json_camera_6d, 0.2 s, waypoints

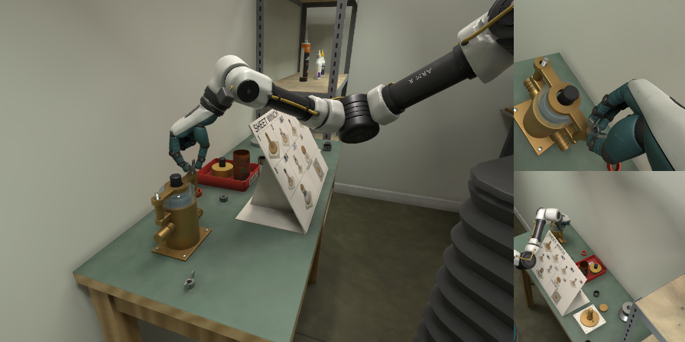R -154 -16 658, -1 91 42, -99 4 -10, 12, tips 14 31 124, 24 57 126, 6 58 125, -10 43 56, -22 42 51. Base. Camera 434, 1 -91 -41
{"arm": {"position": [-0.154, -0.016, 0.658], "rotation": [0.108, 0.415, -0.903, -0.994, 0.038, -0.101], "gripper": 0.012, "thumb": [0.014, 0.031, 0.124], "index": [0.024, 0.057, 0.126], "middle": [0.006, 0.058, 0.125], "ring": [-0.010, 0.043, 0.056], "little": [-0.022, 0.042, 0.051]}, "base": [0.000, 0.000, 0.000]}

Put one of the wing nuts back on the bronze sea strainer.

{"arm": {"position": [-0.152, -0.015, 0.656], "rotation": [0.109, 0.413, -0.904, -0.994, 0.040, -0.102], "gripper": 0.027, "thumb": [0.014, 0.021, 0.124], "index": [0.024, 0.070, 0.126], "middle": [0.006, 0.071, 0.125], "ring": [-0.010, 0.042, 0.058], "little": [-0.022, 0.041, 0.052]}, "base": [0.000, 0.000, 0.000]}
